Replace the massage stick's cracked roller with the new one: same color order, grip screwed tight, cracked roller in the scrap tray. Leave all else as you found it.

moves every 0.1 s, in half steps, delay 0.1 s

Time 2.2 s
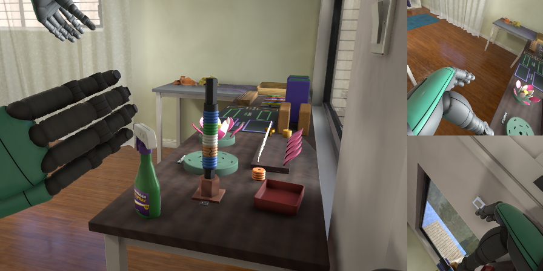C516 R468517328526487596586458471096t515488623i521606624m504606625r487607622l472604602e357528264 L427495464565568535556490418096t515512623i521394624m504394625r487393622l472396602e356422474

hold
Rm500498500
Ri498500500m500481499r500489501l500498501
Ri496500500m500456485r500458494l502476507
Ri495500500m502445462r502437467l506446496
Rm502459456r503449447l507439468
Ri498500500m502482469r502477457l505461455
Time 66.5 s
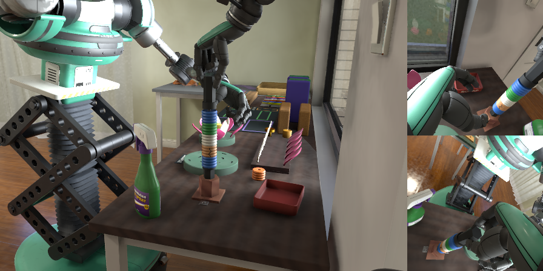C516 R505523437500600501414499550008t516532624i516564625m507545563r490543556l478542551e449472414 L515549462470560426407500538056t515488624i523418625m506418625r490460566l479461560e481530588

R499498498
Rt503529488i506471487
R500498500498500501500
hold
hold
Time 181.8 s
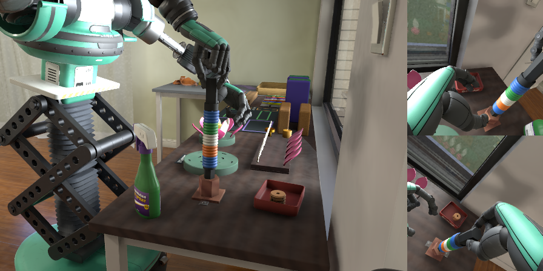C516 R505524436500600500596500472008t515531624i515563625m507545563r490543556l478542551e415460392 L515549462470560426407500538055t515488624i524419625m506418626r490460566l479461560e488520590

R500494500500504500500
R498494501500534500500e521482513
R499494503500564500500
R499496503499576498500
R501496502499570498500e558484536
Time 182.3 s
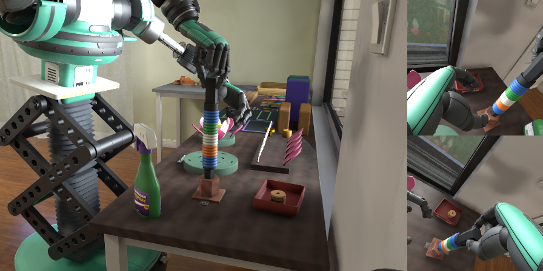C516 R505524436499600500584501446008t515531624i515563625m507545563r490543556l478542551e422457396 L515549462470561426407500538055t515488624i524419625m506418626r490460566l479461560e488519590

R501496502499544498500
R500496500500518500500
hold
R498496501
hold
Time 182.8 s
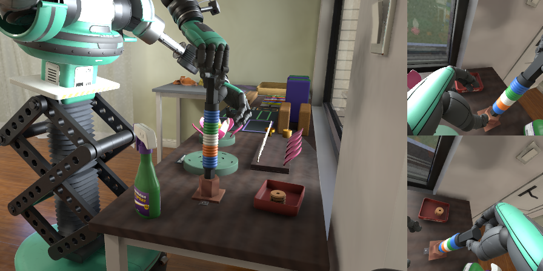C516 R505524436500600500567500426008t514531624i515563625m507545563r490543556l478542551e426456399 L515549462470561426407500538055t515488624i524419625m506418626r490460566l479461560e488520590

hold
R498494501
R498492501
hold
hold
hold
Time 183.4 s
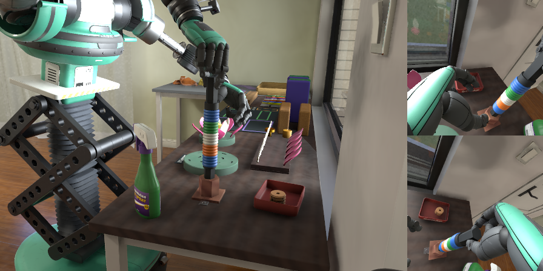C516 R505523436500600500567500426008t515531624i515563625m507545563r490543556l478542551e426456399 L515549462470560426407500538055t515488624i524419625m506418626r490460566l479461560e488520590

R501496502500534500500
R500496500500568500500e552492539
R499498503500580500500
R499498503498570501500
R498498501498544501500
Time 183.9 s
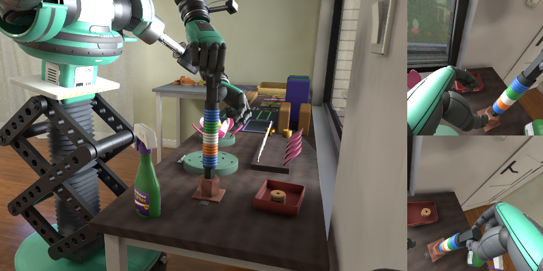C516 R505523436500600500526500403008t514531624i515563625m507545563r490543556l478542551e437455406 L516549462470560426407500538055t515488624i524419625m506418626r490460566l479461560e488520590

hold
R498498501500504500500
hold
Rt508541478i509459477
hold
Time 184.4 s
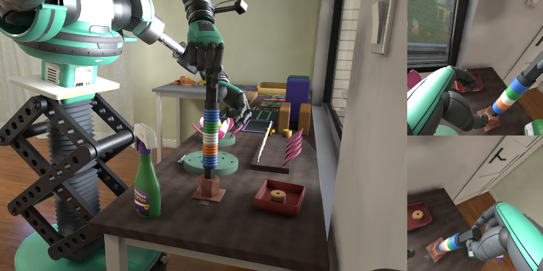C516 R505523436500600500518500402008t514532624i515563625m507545563r490543556l478542551e438456408 L515549462470560426407500538055t515488624i524419625m506418626r490460566l479461560e488520590

hold
hold
R499498498
hold
hold
hold
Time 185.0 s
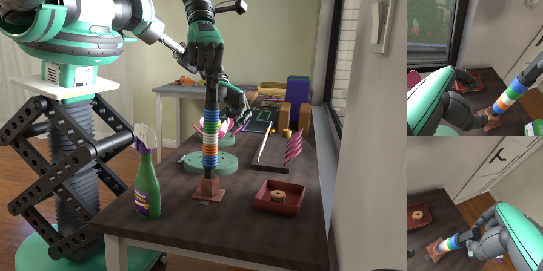C516 R505523436500600500518500402008t515532624i515563625m507545563r490543556l478542551e438456407 L515549462470560426407500538055t515488624i524419625m506418626r490460566l479461560e488520590

R500498500500536500500e521500520
R498500501500570500500e538494543
R499500503500582500500e540476558
R500500500500572500500e533476553
R500500500500544500500
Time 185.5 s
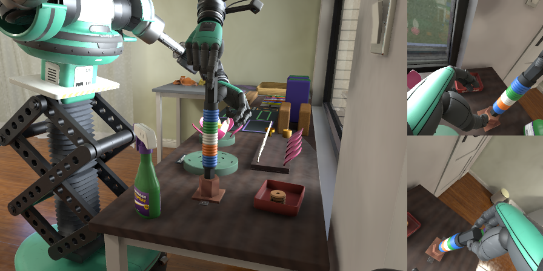C516 R505523436500600500469500405007t511532623i516563625m507545563r490543556l478542551e445453417 L515549462470560426407500538055t515488624i524419625m506418626r490460566l479461560e488520590

R498500501501518502500
hold
Rt513540478
R498500501500500500500
R498500501500508500500t514540478
R498500501500516500500e505492513
